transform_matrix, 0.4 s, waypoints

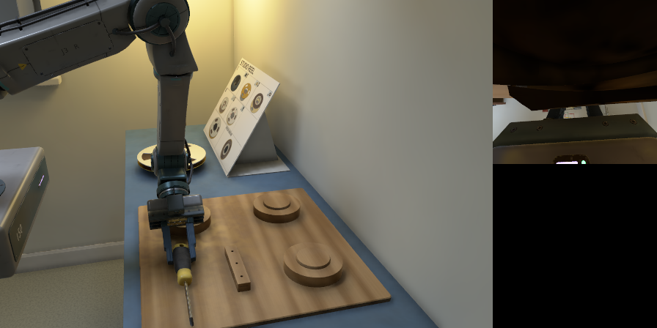R 429 -25 825, -1 -83 -56, 100 -2 1, 33. Base. Camera 378 -727 1320, 23 89 -40, 97 -25 0
matrix: 0.017 1.000 -0.010 0.429 0.557 -0.018 -0.830 -0.025 -0.830 0.008 -0.558 0.825; gripper: 0.033
base: 0.000 0.000 0.000

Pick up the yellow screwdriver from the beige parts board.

matrix: 0.011 1.000 0.002 0.427 0.581 -0.004 -0.814 -0.014 -0.814 0.010 -0.581 0.854; gripper: 0.023
